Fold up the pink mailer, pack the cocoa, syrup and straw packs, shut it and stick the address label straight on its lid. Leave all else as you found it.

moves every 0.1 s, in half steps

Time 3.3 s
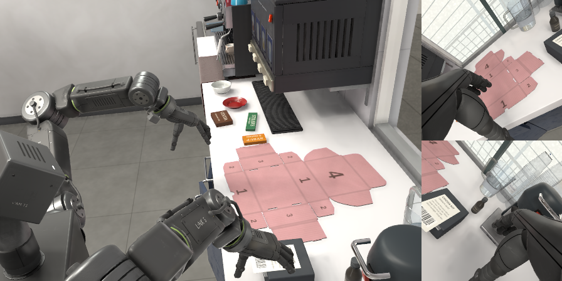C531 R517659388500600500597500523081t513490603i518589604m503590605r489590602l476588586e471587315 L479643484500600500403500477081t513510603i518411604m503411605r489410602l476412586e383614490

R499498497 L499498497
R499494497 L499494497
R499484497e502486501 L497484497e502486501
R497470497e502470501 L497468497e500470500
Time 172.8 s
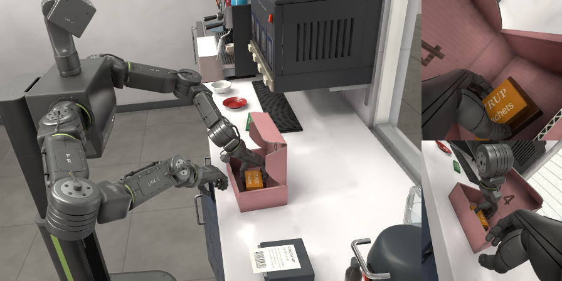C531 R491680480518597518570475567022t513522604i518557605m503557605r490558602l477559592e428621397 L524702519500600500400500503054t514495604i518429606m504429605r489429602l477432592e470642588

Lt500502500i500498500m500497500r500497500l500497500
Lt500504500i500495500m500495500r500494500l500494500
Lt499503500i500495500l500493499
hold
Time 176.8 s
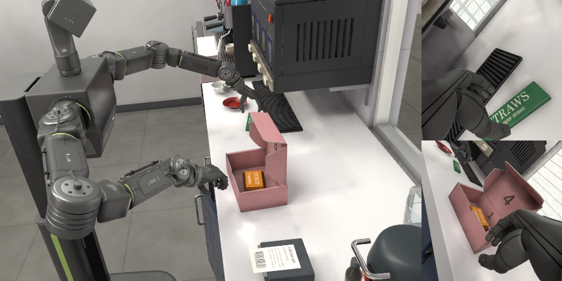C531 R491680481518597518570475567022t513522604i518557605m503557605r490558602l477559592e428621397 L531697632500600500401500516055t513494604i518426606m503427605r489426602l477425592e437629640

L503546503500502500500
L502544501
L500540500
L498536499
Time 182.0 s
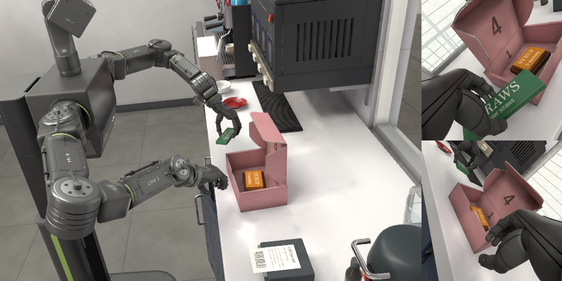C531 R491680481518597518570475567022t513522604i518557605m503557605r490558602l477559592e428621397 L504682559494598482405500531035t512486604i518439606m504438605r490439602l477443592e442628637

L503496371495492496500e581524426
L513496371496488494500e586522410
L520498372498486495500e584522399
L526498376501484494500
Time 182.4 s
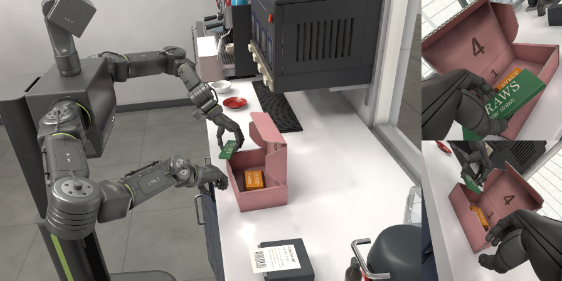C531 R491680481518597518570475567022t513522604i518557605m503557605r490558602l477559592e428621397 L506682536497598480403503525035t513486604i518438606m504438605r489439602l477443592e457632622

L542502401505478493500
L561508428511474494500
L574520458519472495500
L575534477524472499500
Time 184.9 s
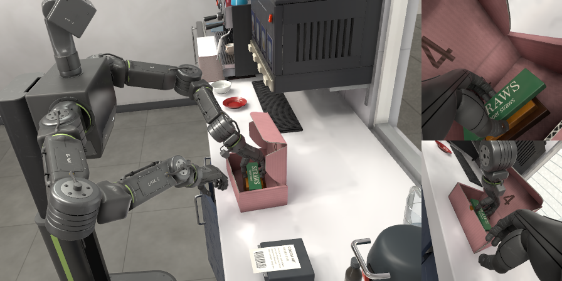C531 R491680480518597518570474567022t513522604i518557605m503557605r490558602l477559592e428621397 L524699520500600501400500502041t513489604i518436606m504436605r489437602l477440592e471639590

Lt500504500i500494500m500495500r500493500l500491500
Lt500502500l500490500
Lr500496500l500492500
Lt500499500
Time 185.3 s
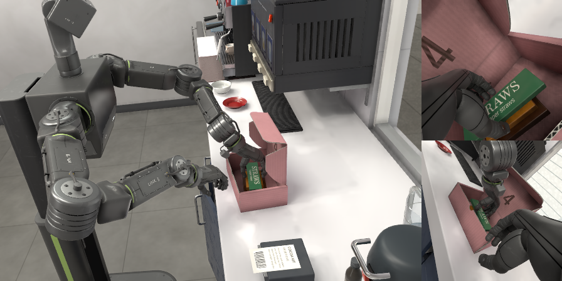C531 R491680480518597518570474567022t513522604i518557605m503557605r490558602l477559592e428621397 L524699520500600501400500502048t513491604i518430606m504432605r489431602l477429592e471639590

L497478503496500498500
L494440504493500497500
L481412503484502496500t500505500i500495500m500494500r500494500l500495499
L459406500477502497500t500511500i500489500m500488500r500489500l500491497
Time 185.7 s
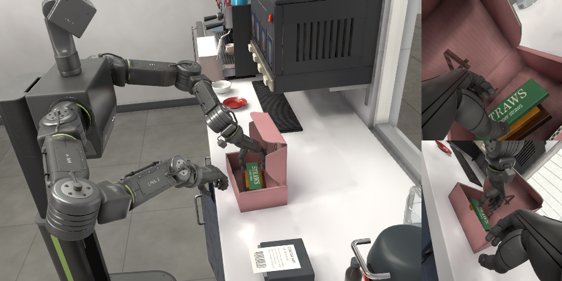C531 R491680480518597518570474567022t513522604i518557605m503557605r490558602l477559592e428621397 L522688520502600494400502503053t513493605i518427606m504428605r489427602l477426592e471636593

L438414493472504499500t500511500r500490500l500491497e490464554
L424420489471504503500i500494499e492452551
L429420489472504504500e494442541
L446410490475502502500e495438533
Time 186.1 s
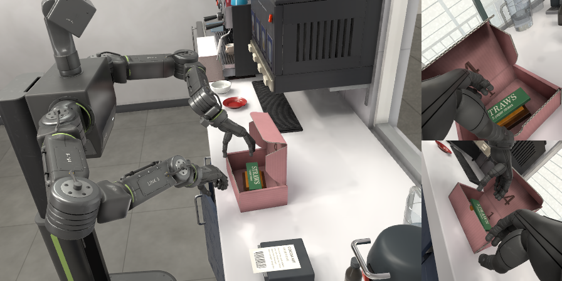C531 R491680480518597518570474567022t513522604i518557605m503557605r490558602l477559592e428620397 L510673518502597477400503505070t513502604i518419605m504420605r489419602l477419589e469628602

L465398491477498499500e495436528
L482388492478496495500e494422519
L492382492479494493500e494426515
L495380491480494491500e493438512
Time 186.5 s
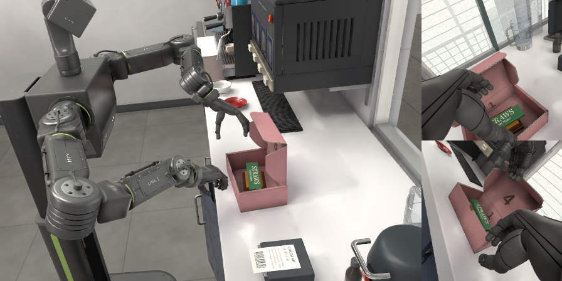C531 R491680480518597518570475567022t513522604i518557605m503557605r490558602l477559592e428620397 L508653516506593465400506501071t513503604i518419605m504420605r489419602l477419589e468615606

L496402494485494494500
L496442498491496496500
hold
hold
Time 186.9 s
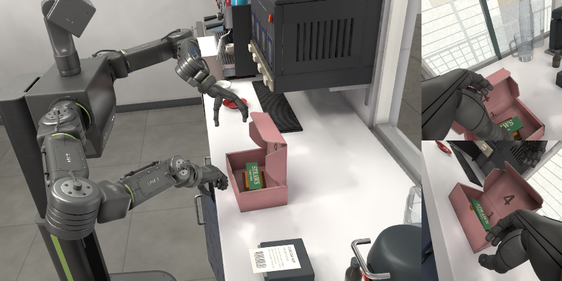C531 R491680480518597518570475567022t513522604i518557605m503557605r490558602l477559592e428620397 L508643515509591460400509499071t513503604i518419605m504420605r489419602l477419589e467610607

hold
hold
L497498501 B502496504
B508485513
B515472525
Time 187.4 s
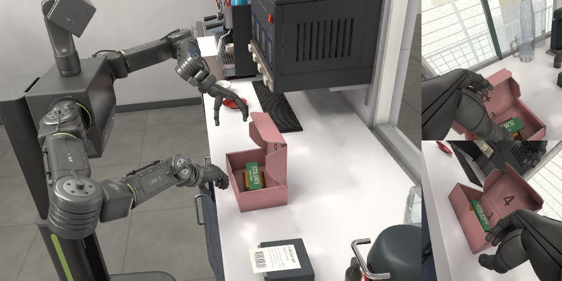C531 R492679481518597518569475568022t513522604i518557605m503557605r490558602l477559592e432620395 L508643516509591459400509497071t513503604i518419605m504420605r489419602l477419589e467610606

B519465531
B517467528
B511479518
hold
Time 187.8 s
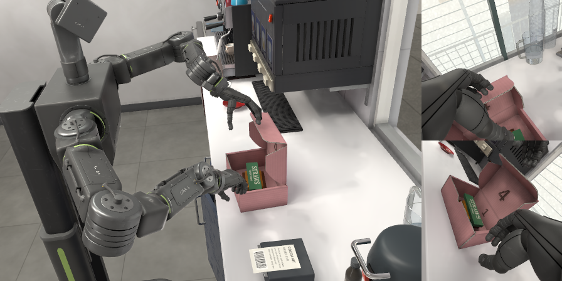C531 R505681474516597520563474573022t513522604i518557605m503557605r490558602l477559592e449620387 L518644509512592461401508489071t513503604i518419605m504420605r489419602l477419589e468610600

hold
hold
hold
hold
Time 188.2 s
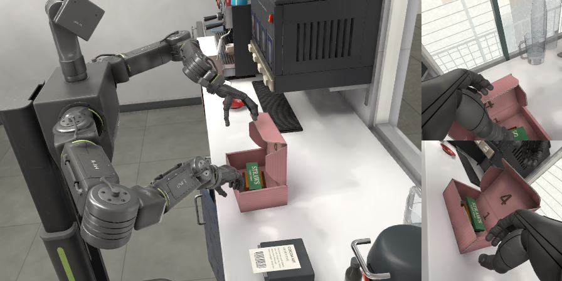C531 R502679478517597519563475574022t513522604i518557605m503557605r490558602l477559592e449620387 L515643514513591460401509489071t513503604i518419605m504420605r489419602l477419589e467610600

hold
hold
hold
hold
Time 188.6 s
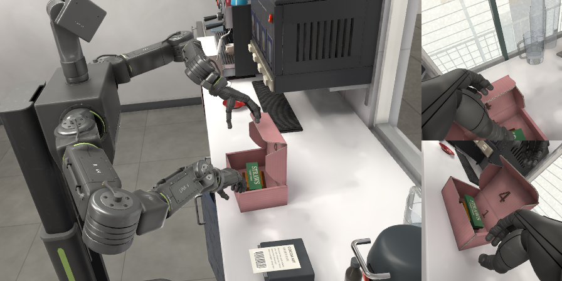C531 R503680476516597520563474573022t513522604i518557605m503557605r490558602l477559592e449620387 L517643511512591461401509489071t513503604i518419605m504420605r489419602l477419589e468610600

hold
hold
hold
R517506507508486497500 L521494511496502514500
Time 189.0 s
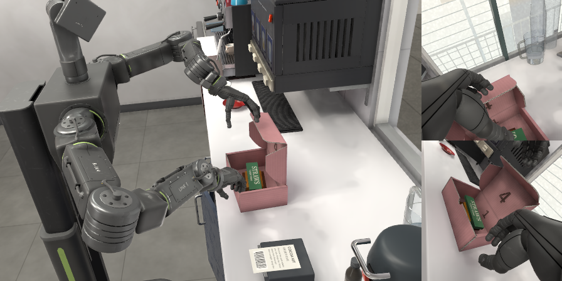C531 R503680476516597519563475573022t513522604i518557605m503557605r490558602l477559592e449620387 L517643512512591461401509489071t513503604i518419605m504420605r489419602l477419589e468610600

R533512514515472495500 L541488522493504527500
R539514516518470493500 L551486524491504531500
R538510518517476492500 L545490521491504527500
R535506509513482490500e564424549 L537492516493504521500
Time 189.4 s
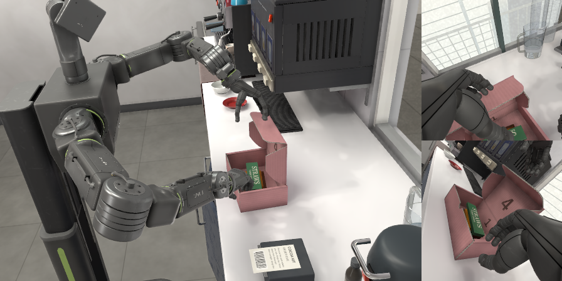C531 R509682479515594531550465580022t513522604i518557605m503557605r490558602l477558592e455616391 L524642515496590457401492492071t513503604i518419605m504420605r489419602l477419589e468610600

R535504504510482491500e560440549 L533492514493502521500
R539508506514474493500e556472548 L543498516494500525500
R543516512518466494500e556506548 L556502517494500534500
R550520515520460493500e560526554 L565510515494498539500
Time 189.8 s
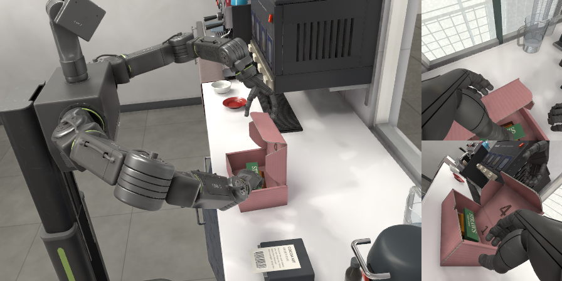C531 R517684481515590542535456582022t513522604i518557605m503557605r490558602l477558592e466609400 L531641518481586453403475493071t513503604i518419605m504420605r489419602l477419589e470611595

R553520518521460492500e557546555 L568516514494498541500e532494425
R553520518522460490500e553562555 L569518512496496540500e531488407
R547516518521464492500e545568554 L562512513496496535500e529486395
R530510511514478493500 L537506509497498523500
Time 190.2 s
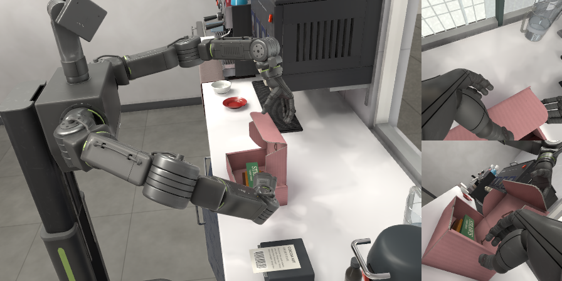C531 R527687484507583556512444582022t513522604i518557605m503557605r490558602l477558592e475618409 L544644519460577450413451493071t513503604i518419605m504420605r489419602l477419589e476609580

R511504505506490496500
hold
hold
hold
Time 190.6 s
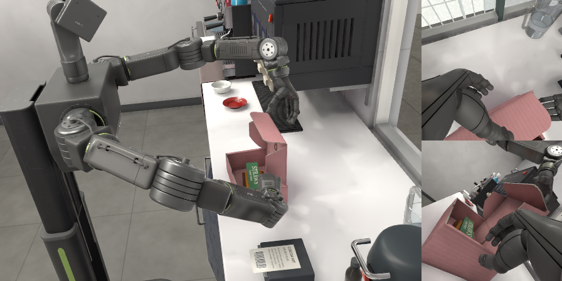C531 R528688485505581558507441581022t513522604i518557605m503557605r490558602l477558592e476621411 L546644520457575450415447494071t513503604i518419605m504420605r489419602l477419589e477609576

hold
R499500502
R500498504 L497500501
R500498504
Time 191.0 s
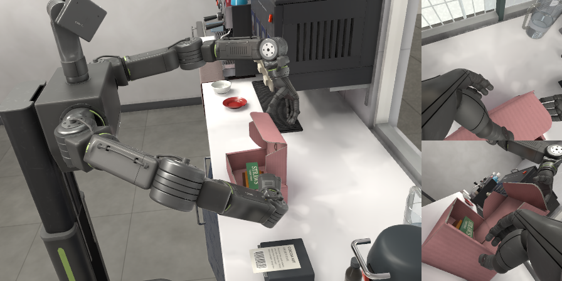C531 R529688485505581558508441581022t513522604i518557605m503557605r490558602l477558592e477621411 L546645520457575450415447494071t513503604i518419605m504420605r489419602l477419589e477609576

hold
hold
R497500503 L495502502t500499500i500502500l500501501
R493510510 L487514501t500497500m500501500r500501500e498504510
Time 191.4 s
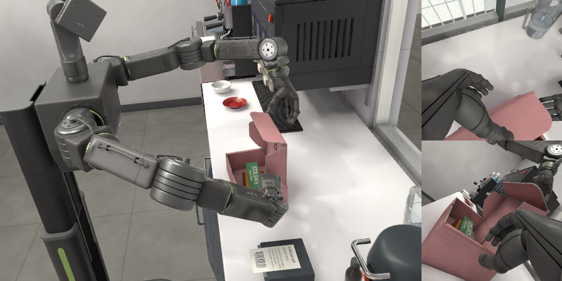C531 R529688485506581558508441581022t513522604i518557605m503557605r490558602l477558592e477621411 L546645520457575450415447493070t513502605i518420605m504420605r489419602l477419589e477609576

R493522517e501530507 L477528499t500490501i500506501m500503500r500503500l500502501e495502522
R494530515 L470538498t500498500i500502500m500501500l500501500e491508531
R494530508 L468540499501498498500t500489500i500507500m500504500r500504500l500503501e493510532
R497520503 L468540499t500501500i500501500m500502500r500501500l499500500
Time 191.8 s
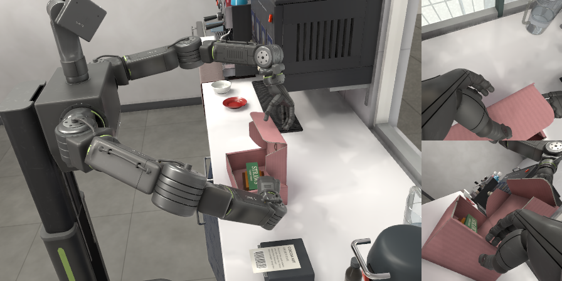C531 R528692487506581559507441580023t513522604i518557605m503557604r490558602l477558592e477625412 L542651519458575450415448493060t513496605i518425605m504422605r489423602l477421590e476610581

R497514501m500499501 L468540499500500496500t500496500i500503500m500503500r500502500l500502501
Ri500499500 L468536499501500487500t499503500i500499500l500502501
R498512504499500502500m500496501 L466528499501500477500l500502501
L460522496503500468500t499502499
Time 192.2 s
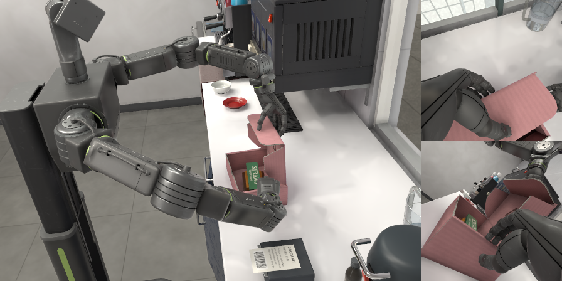C531 R528693487506580560507440580025t513522604i518558606m503560604r490558602l477558592e477626412 L536657519464579450411454492058t513496605i518426605m504425605r489424602l477423591e473612589

Ri500497499m500495501 L458518497503500462500
L456516496503500458500t500496500i500503500m500502500
Rm500494501 L456518496503502458500t500489500i500506500m500504500r500501500e474488546
L457520495503502458500t500490500i500507500m500504500l500503501
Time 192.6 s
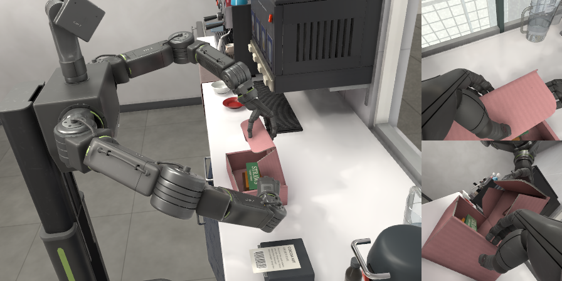C531 R528693487506580560507440579024t513522604i518557605m503559605r490558602l477558592e477627412 L529661518485587452403478491054t513493605i518428605m504425605r489424602l477423591e469610598

Ri500497500m501494501 L460522496502502460500t500493500i500505500l500506501
Rm501494501 L463526495502502460500t499498500i499502500l500504501
Rm500493501 L467528497503500458500t499503500i499500500m500501500r500501500l500501500
Rm500493501 L468530497503500458500t499505500i500498500r500502500l500497499
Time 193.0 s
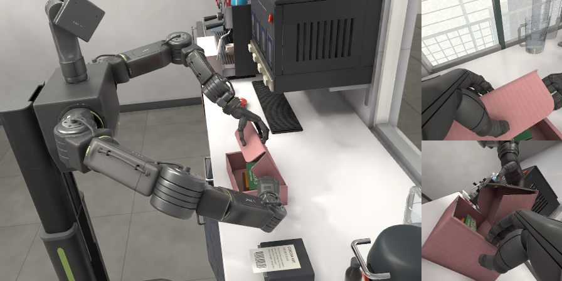C531 R528692487506580560507440579023t513522604i518556605m504558606r490558602l477558592e477627412 L523665517507588454400504492049t514490605i517429605m504427605r489425602l477428592e466614603

L471532496503500458500
Rm500493500 L473534497503500458500t499503500e492562509
L473534497503500458500t499500500r500499500l500501500e491564505
Rm500492499 L475538498503500458500t500493500i500503500m500502500r500501500l500505500e491566501
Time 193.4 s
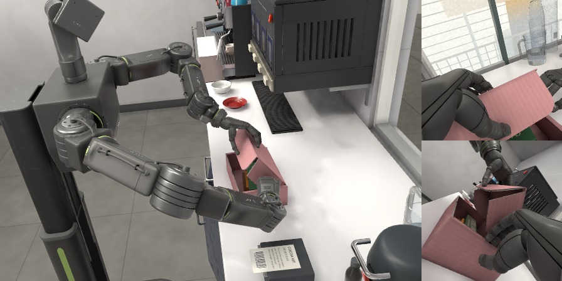C531 R528692487506580560507439579022t513522604i518555605m503558606r490558602l477558592e477627412 L519670516530584455405530492054t513494605i518427605m504427605r489426602l477426591e464624605

Ri499500500 L475544498504500456500t500491500i500504500
L477548499504500456500r500501500
L477548497502500460500i500504500m500504500r500502500
L486534498501498472500t499494500i499505500m500505500l499502501
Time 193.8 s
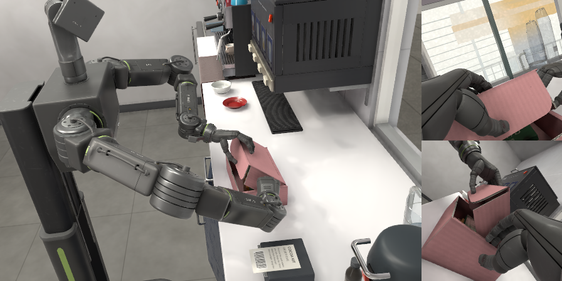C531 R528692487506580560507439579022t513522604i517555605m503558606r490558602l477558592e477627412 L514677515551574457416554494048t514489605i518429605m504428605r489427602l477430591e462637605

Ri500501500m501492499 Lt499494499m500504500
Ri501501500 Li500504500
Rm501492499 Lt500494499i500505499m500504499l501500500
Rm500491498 Lt500496500i500504500
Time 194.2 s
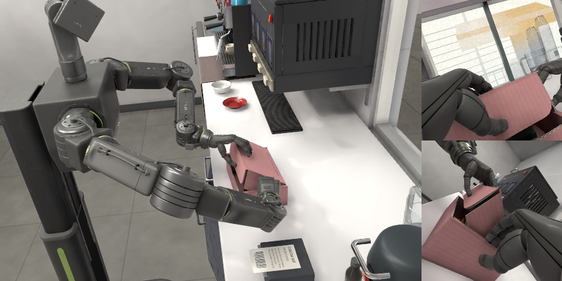C531 R528692487506580560507439579023t513522604i518556605m504558606r490558602l477558592e477627412 L513679515556571457420559493043t513487604i518432605m504430605r489428602l477431592e461641604

L503506503501500498500t500498500i500502500m500502500l500499500
Ri500501500 L497518503502500494500t500499500i500500501m500500501l499500500
L493532501501500492500t500500499i500499500l499501500e497520492
L491536501500498500500t499500500r500501500
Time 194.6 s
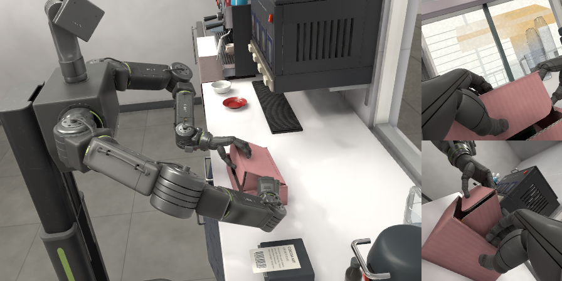C531 R528692487506580560507439579023t513522604i518557605m503558605r490558602l477558592e477627412 L513681515558569457421562494045t514487604i518431606m504429606r490428602l477430592e461643604

L490532502500498511500m500500499
L492522503498498519500t499500500i500499500m500499500r500499500l500499500
Rm501490498 L492516503500500522500t500501500i500497500m500497500r500498500l499497500
L490512502500500522500t500504500i500496500m500495500r500496500l499496500
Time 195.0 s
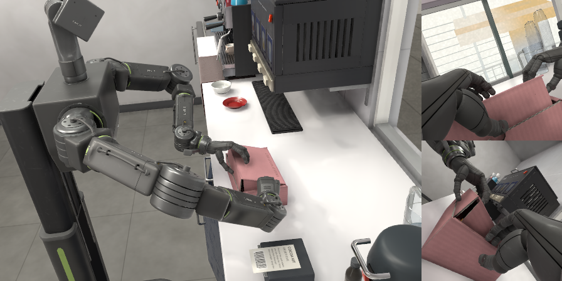C531 R528692487506580560507439579023t513522604i518557605m503558605r490558602l477558592e477627413 L511685515552574457417555493047t513489604i518430606m504428606r490426602l477429592e460643604

L488510503500500522500t500502500i500498500l500499501
R497514503m500490498 L486510503498500525500t500506500i500496500m500494500r499495500l500497500e505482504
L485512500497500527500i500498500m500498500r499497500l501500500
L483514499497500532500t500506500i500496500m499498500r499497500l500496499
